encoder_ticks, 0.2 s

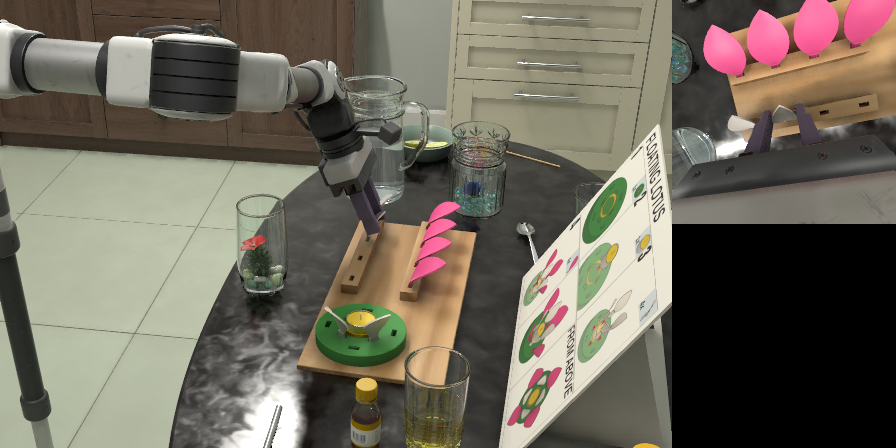R joints -2 94 -110 100 -113 70 -84, 649 406 59, 37 10 -92, 24 -97 0, 33. Torso joints 637. Camera 1177 -743 742, -40 78 -48, 89 46 0
2022,3122,792,3188,757,2840,1093,33,637

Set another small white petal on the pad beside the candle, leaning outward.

2028,3135,803,3196,772,2848,1088,31,637
